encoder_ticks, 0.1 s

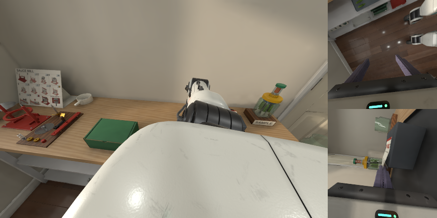R joints 11 81 -98 42 -90 86 -129, -182 -766 88, -99 -7 -9, 9 1 -100, 1. L joints 111 26 -115 100 -77 70 -26, 463 100 146, 5 0 -100, -100 8 -5, 100. Torso joints 396. Base. Head -75 38. Camera 93 -84 558, 20 -76 -62, -97 -26 0
2172,2968,928,2525,1021,3030,578,1,3308,2339,734,3185,1178,2848,1749,100,396,0,0,2048,1195,2480

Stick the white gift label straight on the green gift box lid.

2187,3039,937,2623,1001,3038,605,0,3308,2339,734,3185,1178,2848,1749,100,396,0,0,2048,1197,2480
